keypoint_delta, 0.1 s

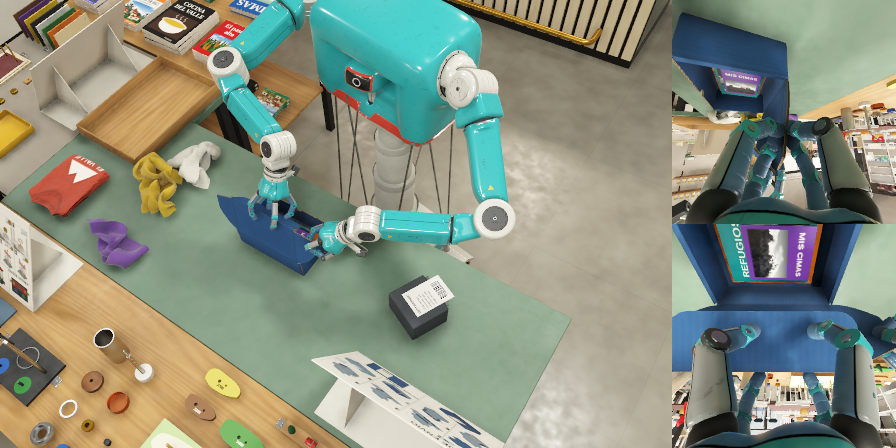R -282 1297 927, -22 92 -32, 22 -27 -94, 70, tips 0 -42 123, 41 0 123, 0 42 123, -41 0 123. L -177 1337 852, -72 67 17, 29 51 -81, 5, tips 0 10 120, 6 0 119, 0 -8 121, -8 0 120. Base. Camera 1501, -7 82 57, 100 8 0

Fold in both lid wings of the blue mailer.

R497515492490499495493490488t500500500i504500502m500500500r500500500 L500502499500499502502504495t500485490i478499482m500526478r526499478 B500500500
